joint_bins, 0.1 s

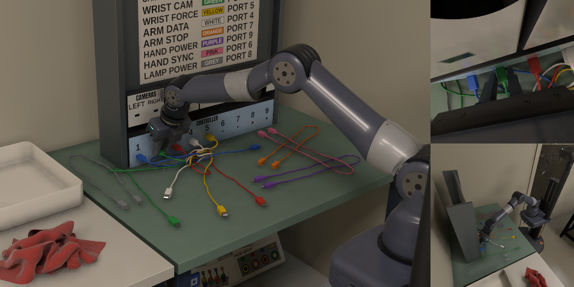R joints -17 67 39 -10 49 22, 771 184 40, 44 -1 -90, -1 -100 0, 21. Torso joints 437. Base. Camera -600 1119 795, 71 -58 -40, -63 -78 2

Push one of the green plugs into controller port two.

128 128 128 128 128 128 62 128 128 128 128
